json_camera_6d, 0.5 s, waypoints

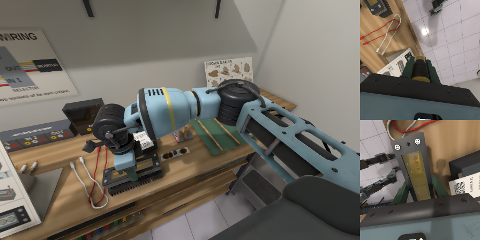R -161 169 416, 0 78 62, -36 -58 73, 56. L -382 153 149, 0 77 64, -24 62 -75, 29. Base. Head -21 39. Camera 473, 0 -77 -63
{"right": {"position": [-0.161, 0.169, 0.416], "rotation": [-0.932, 0.226, -0.283, -0.362, -0.582, 0.729], "gripper": 0.056}, "left": {"position": [-0.382, 0.153, 0.149], "rotation": [0.970, 0.153, -0.187, -0.241, 0.620, -0.747], "gripper": 0.029}, "base": [0.000, 0.000, 0.000], "head": [-0.368, 0.684]}

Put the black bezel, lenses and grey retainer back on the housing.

{"right": {"position": [-0.161, 0.174, 0.421], "rotation": [-0.932, 0.225, -0.283, -0.362, -0.582, 0.728], "gripper": 0.046}, "left": {"position": [-0.382, 0.153, 0.149], "rotation": [0.970, 0.153, -0.187, -0.241, 0.620, -0.747], "gripper": 0.000}, "base": [0.000, 0.000, 0.000], "head": [-0.369, 0.684]}
